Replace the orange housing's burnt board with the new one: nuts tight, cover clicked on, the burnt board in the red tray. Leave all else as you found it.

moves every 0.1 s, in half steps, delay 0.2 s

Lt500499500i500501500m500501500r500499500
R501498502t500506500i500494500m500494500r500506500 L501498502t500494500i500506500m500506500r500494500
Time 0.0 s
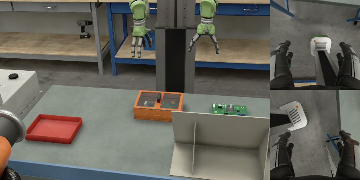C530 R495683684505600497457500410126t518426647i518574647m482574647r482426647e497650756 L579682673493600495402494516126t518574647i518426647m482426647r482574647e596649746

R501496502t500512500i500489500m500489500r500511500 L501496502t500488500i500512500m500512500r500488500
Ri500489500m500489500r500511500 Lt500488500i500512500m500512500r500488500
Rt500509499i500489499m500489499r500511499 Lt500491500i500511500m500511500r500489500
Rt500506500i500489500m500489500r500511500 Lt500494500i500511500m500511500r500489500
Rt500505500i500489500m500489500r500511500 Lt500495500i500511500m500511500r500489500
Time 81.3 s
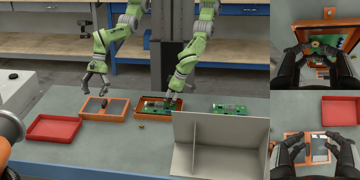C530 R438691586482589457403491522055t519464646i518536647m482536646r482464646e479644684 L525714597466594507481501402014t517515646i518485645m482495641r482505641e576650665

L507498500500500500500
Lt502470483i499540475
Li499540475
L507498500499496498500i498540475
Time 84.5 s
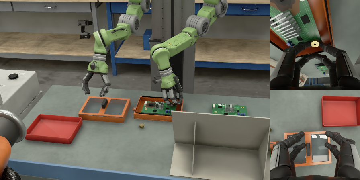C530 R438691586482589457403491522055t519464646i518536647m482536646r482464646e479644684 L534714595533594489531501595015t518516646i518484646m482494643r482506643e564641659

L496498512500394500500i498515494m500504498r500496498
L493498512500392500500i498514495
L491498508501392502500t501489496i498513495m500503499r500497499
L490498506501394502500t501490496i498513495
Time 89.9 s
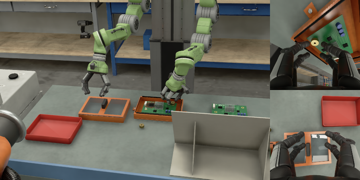C530 R438691586482589457403491522055t519464646i518536647m482536646r482464646e479644684 L527713599478594527423500436027t518522646i518479646m482479646r482521646e571664653

L501500502500498500500t500496500i500501500m500504500r500496500
L500500500500488500500t500496500i500499500m500504500r500496500
L500500500500476500500t500496499i500509497m500507498r500493498
L499500498500458500500t500484493i500527488m500523489r500478489
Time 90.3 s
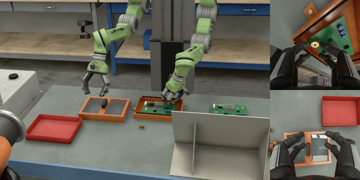C530 R438691586482589457403491522055t519464646i518536647m482536646r482464646e479644684 L527714599478594526424500435020t518518646i518482647m482483646r482517646e571664654

L499500498500440500500t500475486i500541476m500535478r500465478
L497498495498418501500t501474486r500470481
L497498492498404501500i500537479m500524486r500475486
L499498491500396500500t501476488i500536480m500523487r500477487
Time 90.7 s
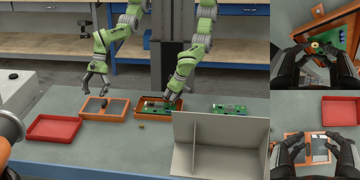C530 R438691586482589457403491522055t519464646i518536647m482536646r482464646e479644684 L526714598470594517452500412015t518516646i518485646m482495641r482505641e574666660

L501498490500396500500t500477489i500535481m500522488r500479488
L503498491500396500500t500478489i500534482m500521488r500480488
L505498492499396498500t500479490i500532483m500519489r500481489
L507498493497396499500t500481491i500531485m500518490r500483491
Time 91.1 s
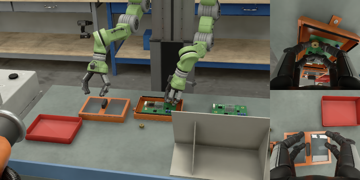C530 R438691586482589457403491522055t519464646i518536647m482536646r482464646e479644684 L526714595467594492525501403015t519515645i518484646m482495642r482505642e578668671

L508498495498396501500t500482492i500530486m500517491r500484492
L509498496498394501500i500529486m500516492r500485492
L509500496500394500500t500483492i500528486m500515492r500485492
L511500498500396500500t500483493i500527487m500514493r500486493
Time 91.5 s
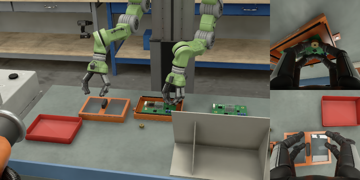C530 R438691586482589457403491522055t519464646i518536647m482536646r482464646e479644684 L528714593485594469590500456015t519515646i518484646m482495642r482505642e580667675

L512498500500396500500t500484493i500526488m500513493r500487493
L511498502500394500500i500525489r500488494
L512500504500394500500t500485493i501524489m500512494
L512500507500394500500t500485494i501523490m500511495r500489495
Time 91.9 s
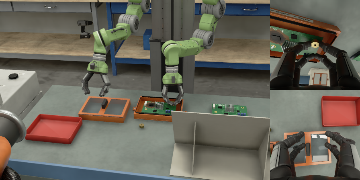C530 R438691586482589457403491522055t519464646i518536647m482536646r482464646e479644684 L530714593507594467598500521015t519516646i518484646m482495643r482505642e575665671

L510498508500394500500i501523490
R501498502 L508500509502396499500i501523490
L506500510502394499500i501522491m500511495r500490495
L505500511501394502500t500486494i501520491m500510495r500491495
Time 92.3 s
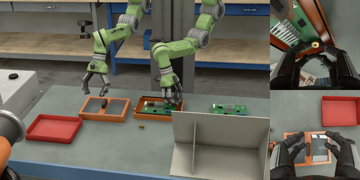C530 R438691586482589457403491522055t519464646i518536647m482536646r482464646e479644684 L533714594530594483548500588015t519517646i518485646m482494643r482506643e566659662

L503500512501394502500i501519492m500509496r500492496e477468453
L500500512501394502500i501518492m500508496e481470455
L500500512500396500500t500487495i501518493r500493497
L498498511500394500500i501518493
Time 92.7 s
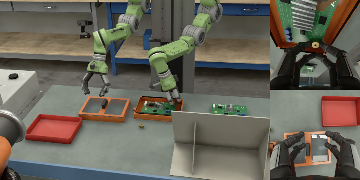C530 R438691586482589457403491522055t519464646i518536647m482536646r482464646e479643684 L533714597533594506482500598016t518517646i518485646m482494643r482506643e561652652

L495498510500396500500
L495500508500406500500i501518493m500507497
L494500506500418500500t500488495i501518493r500493497
L496498505500438500500i501517493m500506497r500494497
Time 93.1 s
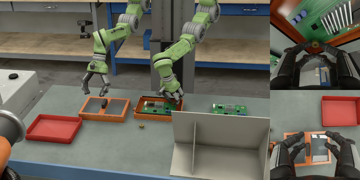C530 R438691586482589457403491522055t519464646i518536647m482536646r482464646e479643684 L532714599520594527419500559016t518516646i518485647m482494643r482506643e561644646

L498498504500456500500i501517493
L499500503500478500500t500489496i501516494r500495498
Li501516494m500505498
Li501517493m500506497
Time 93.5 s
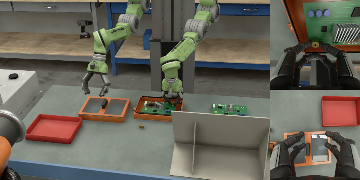C530 R438691586482589457403491522055t519464646i518536647m482536646r482464646e479643684 L530714600508594533402500521016t518516646i518485647m482494643r482506643e563642646

Li501516493
Lt500491497i501512496m500504498r500496498
L501498502t500497499i500504499m500501500r500499500
L501496502t500501500i500499500m500499500r500501500
L501496502t500501500i500499500m500499500r500501500
L501494502t500502500i500498500m500498500r500502500
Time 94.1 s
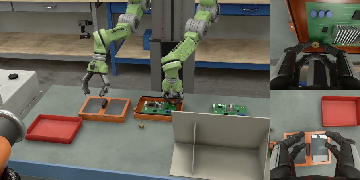C530 R438691586482589457403491522055t519464646i518536647m482536646r482464646e479643684 L530713600508594533402500521018t518518647i518484647m482493644r482507644e563642646

L501488502t500502500i500498500m500498500r500503500
L501482502t500505500i500495500m500492501r500508501
L501480502500508504500t500504500m500489502r500511502
L502480503501520509500t500502499m500489502r500510502
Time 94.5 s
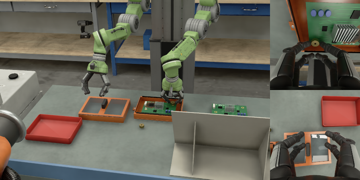C530 R438691586482589457403491522055t519464646i518536647m482536646r482464646e479643684 L530711600507594533402500521024t518521647i518481647m482490644r482510644e563640646

L501480502502540518500m500492502r500508502e503490501
L501484502505562526500m500495501
L500490500504584533500m500497501
L498496501504598540500t500500501
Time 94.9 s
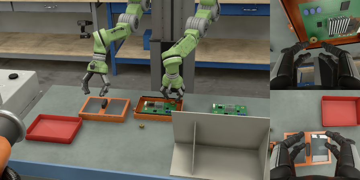C530 R438691586482589457403491522055t519464646i518536647m482536646r482464646e479642684 L530707600505594533413488548029t518523646i518477647m482479646r482521646e564639647

L499498503502606544500
Re499498498 L501498502500608545500e507532507
L501498502499608543500r500501500
L500498500498608542500
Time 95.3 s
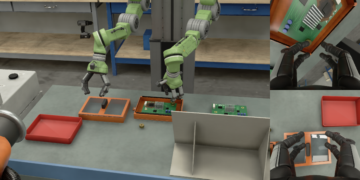C530 R438691586482589457403491522055t519464646i518536647m482536646r482464646e479642684 L530707600501595532476469592029t518523647i518477647m482478646r482522646e566644648

L498498501498608542500
L498500501496608543500
L498500501494608542500e505514504
L501500502493608540500
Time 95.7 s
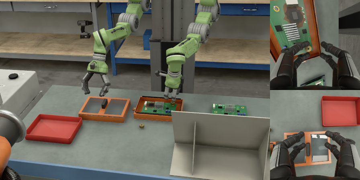C530 R438691586482589457403491522055t519464646i518536647m482536646r482464646e479642684 L529707600496595531557477579029t518523647i518477647m482478646r482522646e567649649

L499498503493608540500
L498498501491610541500e504512502
L498500501488610541500
L500500500487610539500
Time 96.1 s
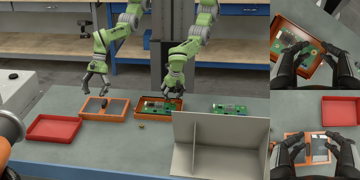C530 R438691586482589457403491522055t519464646i518536647m482536646r482464646e479642684 L528707600492595530599504513029t518523647i518477647m482478646r482523646e568652650

L500500500485608540500e504512502
Re500508500 L498500501485608540500e504500502
L499500503484610539500
L499498503482610538500
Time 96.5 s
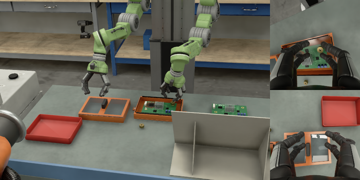C530 R438691586482589457403491522055t519464646i518536647m482536646r482464646e479642684 L528707599487595529573528438029t518523647i518477647m482478646r482523646e569654651

L500498500480608539500
L501500502480608539500
L499500503479608537500
L498502501478606536500
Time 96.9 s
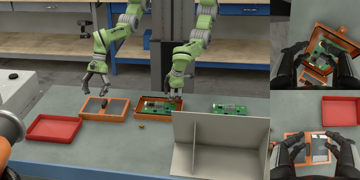C530 R438691586482589457403491522055t519464646i518536647m482536646r482464646e479643684 L528707599483595527498528404029t518523647i518477647m482478646r482523646e570658652

L498506501480592532500
L500510500481576526500
L501516502487552518500
L501518502493530512500
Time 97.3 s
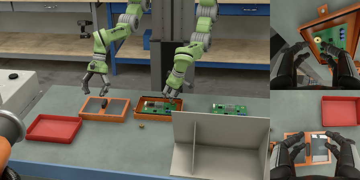C530 R438691586482589457403491522055t519464646i518536647m482536646r482464646e479643684 L527709599479594526433506426029t518523647i518477647m482478646r482523646e570663653

L501518502496512505500
L501516502t500496499i500504499m500503500r500498500
L502512503500500500500t500494499i500506499m500505500r500496500
L502508503t500495500
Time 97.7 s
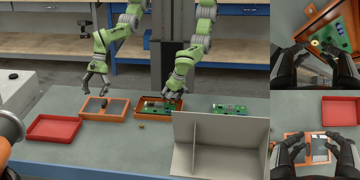C530 R438691586482589457403491522055t519464646i518536647m482536646r482464646e479643684 L527713599478594526423500436028t518522647i518478647m482478646r482522646e571665653

L501504502t500496500i500505500m500505500r500496500
L500500500498498501500t500501500i500504500m500504500r500496500
L500500500498490501500i500499500r500496500
L500500500500478500500t500493498i500510496m500508497r500492497
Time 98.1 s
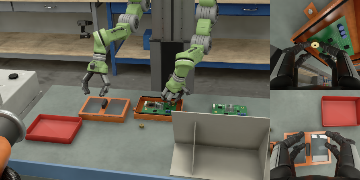C530 R438691586482589457403491522055t519464646i518536647m482536646r482464646e479643684 L527714599478594526424500435020t518518647i518482647m482484647r482518646e571666653

L497500499500458500500t500481492i500527487m500524488r500477489
L496498498500438500500t501471485i500540476m500536477r500465478
L497498495500418500500t501471484i500541475m500531479r500469480
L498498494500404500500t500473486i500538478m500525484r500475485
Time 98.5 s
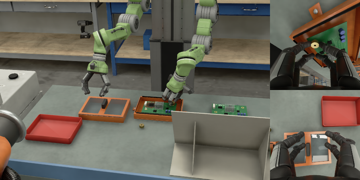C530 R438691586482589457403491522055t519464646i518536647m482536646r482464646e479643684 L526714598472594519445500416015t518515646i518484646m482496642r482506642e573667657

L500498493498396501500t500476487i500535480m500522486r500478487
L502498492498396501500t500477489i500533482m500520488r500480489
L502498492500396500500t500478490i500532484m500519490r500481490
L505498492500396500500t500479490i500531484m500518490r500482490
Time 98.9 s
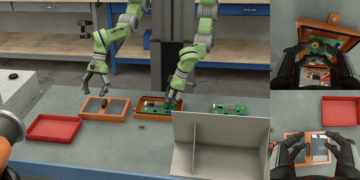C530 R438691586482589457403491522055t519464646i518536647m482536646r482464646e479643684 L526714595467594492524500403015t518515646i518484646m482496642r482506642e577669669

L506498494500394500500i500530485m500517491r500483491
L508498495500396500500t500481491i500528486m500516491r500484492
L509498496500394500500t500482492i500527487m500514492r500486493
L509498496499396498500t500483493i500526488m500513493r500487494
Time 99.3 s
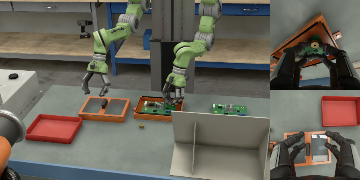C530 R438691586482589457403491522055t519464646i518536647m482536646r482464646e479643684 L528714593482594471585500447015t518515646i518484646m482496642r482506642e580669675

L511498498499396498500i500525489
L510498501498396501500t500483493m500512494r500488494
L511500502498394501500t500484493i500523490m500511495r500489495
L512500504500394500500t500485494i500522491m500510496r500490496
